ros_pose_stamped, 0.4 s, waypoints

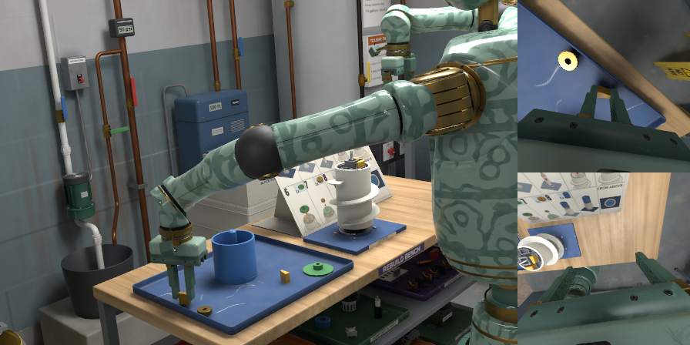R 426 -331 317, 0 0 -100, 0 -100 0, 110. L 549 431 30, 1 0 -100, 94 33 0, 23. Base. Camera -400 1300 613, 62 -75 -25, -78 -62 -8
right_pose: {position: {x: 0.4261, y: -0.3308, z: 0.3170}, orientation: {x: -1.000, y: 0.000, z: 0.001, w: 0.000}}
right_gripper: {position: 0.1100}
left_pose: {position: {x: 0.5485, y: 0.4311, z: 0.0304}, orientation: {x: 0.578, y: 0.816, z: 0.001, w: 0.003}}
left_gripper: {position: 0.0229}
base: {forward: 0.0000, left: 0.0000, turn_left: 0.000}

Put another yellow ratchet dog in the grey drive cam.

right_pose: {position: {x: 0.4260, y: -0.3308, z: 0.3171}, orientation: {x: -1.000, y: 0.000, z: 0.001, w: 0.000}}
left_pose: {position: {x: 0.5440, y: 0.4084, z: 0.0888}, orientation: {x: 0.593, y: 0.805, z: 0.000, w: 0.003}}
left_gripper: {position: 0.0000}
base: {forward: 0.0001, left: 0.0001, turn_left: 0.000}
